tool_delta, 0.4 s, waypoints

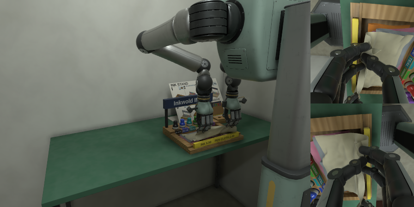R 384 390 980, 0 100 0, 42 1 -91, 0, tips 0 1 141, 23 3 144, 0 15 148, -23 4 144. L 223 386 912, 0 100 1, -41 -1 91, 0, tips 0 7 145, 23 5 144, 0 -10 149, -23 1 144. Base. Camera 490, -1 26 97, 100 3 0

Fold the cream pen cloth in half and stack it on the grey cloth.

R500506507499500500500t500506497i500501500m500488496r500499500 L500493507501500500500t500485492i500501499m500515494r500502499 B500500500
